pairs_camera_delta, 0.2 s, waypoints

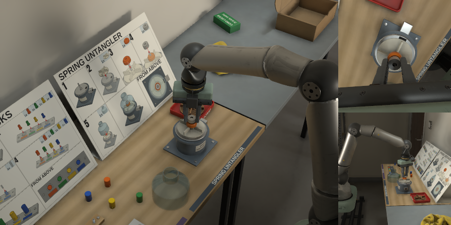R 67 15 1462, 0 73 68, 99 7 -7, 23. Camera 1125, 0 -74 -68

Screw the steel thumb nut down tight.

position x=+0 y=+1 z=+0 rotation rx=+0.0 ry=+19.5 rz=+17.9 grip=-23
